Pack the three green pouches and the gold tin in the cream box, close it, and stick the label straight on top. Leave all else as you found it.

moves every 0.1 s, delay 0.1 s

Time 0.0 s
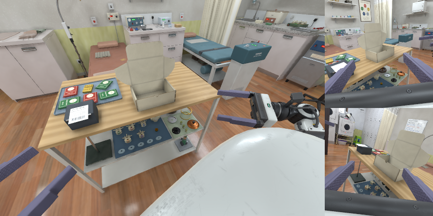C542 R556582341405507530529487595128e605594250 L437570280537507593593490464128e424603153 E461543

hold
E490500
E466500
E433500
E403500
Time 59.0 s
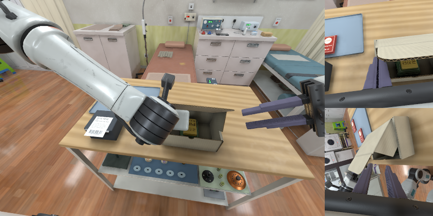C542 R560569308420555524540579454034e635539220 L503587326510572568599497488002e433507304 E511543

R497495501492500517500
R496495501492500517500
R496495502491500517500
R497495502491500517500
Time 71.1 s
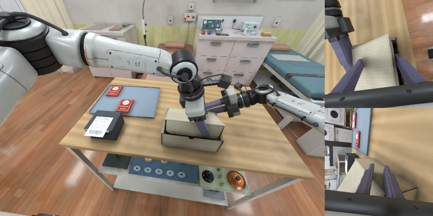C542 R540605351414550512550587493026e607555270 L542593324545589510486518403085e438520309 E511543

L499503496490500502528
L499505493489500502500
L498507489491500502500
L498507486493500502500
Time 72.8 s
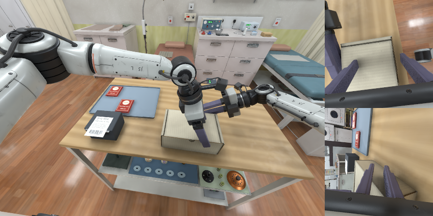C542 R540605351414550512550587493026e607555270 L541598318543590497486503401112e438525311 E511543

R512487508505495497500 L482476499487489493460e468500497
R510488503507492496500 L477481497488489493460e461504495
R508490500508491495500 L470491495488489492500
R506491499508490495500 L466496494488488492500
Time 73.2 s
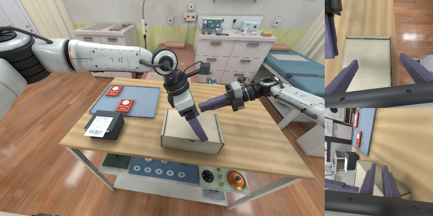C542 R545600354415552510553585502007e604552273 L533590318552585490500488401113e425525309 E511543

R506491498508490494500 L464498493488488493460
R507492498508491494500 L464499493488489493467
R507492498508491495500 L465500493488489492500
R506492498508490495500 L465500494487489492500
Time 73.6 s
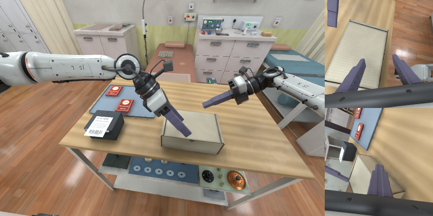C542 R548596353419559505558579521000e602548275 L518588315564576486516469406073e403531302 E511543

R506491499508490495500 L464499494488489493500
R506492499508490495500 L464499494488489493500
R506492498508491495500 L464499494488489493500
R506492498508491495500 L464499495488489493500
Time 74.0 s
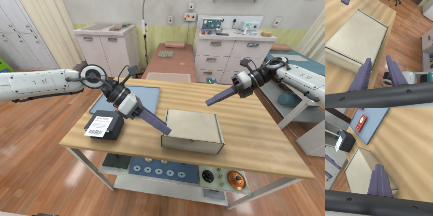C542 R551592353423564500559570539000e599544277 L502588313575565485527450417040e384538289 E511543

R506492497508490495500 L464499495488489492500
R504494497508490495500 L464500495488489492500
R502495496508491495500 L463499495488489493500
R502494496508491494500 L464499495488489493500
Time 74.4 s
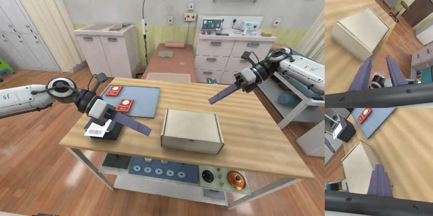C542 R553589351429570498557560556000e599540278 L486588310584552489533433433040e371542271 E511543

R502495495508491494500 L464499496488489493500
R500496494508490495500 L463499496488489492500
R499497493507490495500 L463499496488488492500
R498496493507491495500 L463499496488488493500
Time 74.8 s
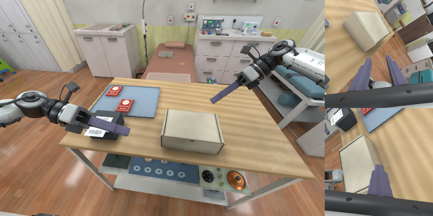C542 R553587349435576497553547571000e601537276 L469587308591541496534419453040e364541253 E511543

R497497493508491495500 L463500496488489493500
R496499492508490495500 L463500496489489493500e497497470
R495499492508490495500 L463499496489489493500e498499469
R495498491508491495500 L462499497488489492500
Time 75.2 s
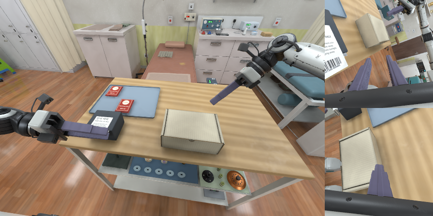C542 R552586346442581497545534583000e604534274 L453587307595531507531408475040e362538237 E511543

R494499490508491495500 L462500496488489492500
R494500491508490495500 L463500497488489493500
R494499492508490495500 L463500497488489493500
R494499491508490495500 L462500497488489492500
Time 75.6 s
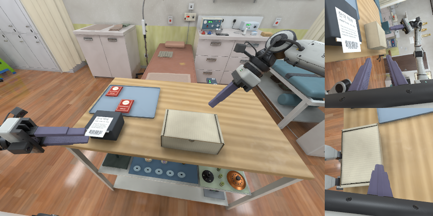C542 R550586342449586500534520592000e608532271 L436586305596521519522403497040e362537226 E511543

R495499491508491495500 L463502499488488492500
R495499492507491496500e504492494 L467506502489488493500e500500491
R495499492507491496500e503491495 L477514509490490494500e498505503
R495499493506492496500e503496496 L488521515492492495500
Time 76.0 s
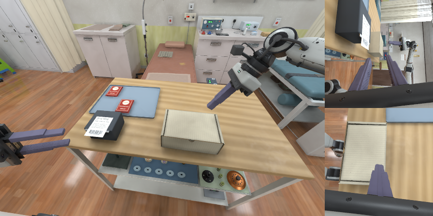C542 R547585338455589504521506598000e610529268 L420588305593515533510402517040e363536221 E511543

R497500496 L500523517495495497500
L507519516
R500500500500500500500 L506512510
R500500500
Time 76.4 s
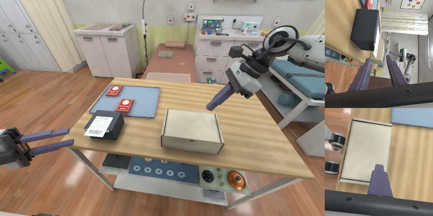C542 R546585336458591506514500599000e611528267 L418596311591513539503403526040e362538229 E511543

hold
hold
L508501504
L516502508500499500500
